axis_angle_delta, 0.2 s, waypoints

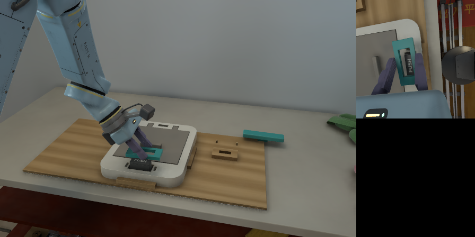R 393 -211 94, 3 -59 -81, -100 -5 0, 36. Base. Camera -192 -414 507, 87 18 -46, 20 -98 1

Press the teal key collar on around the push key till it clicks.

position: 0.0 1.3 -1.0; rotation: -0.04 0.01 -1.00 3.1; gripper: 2.7
base: 0.0 -0.1 0.0
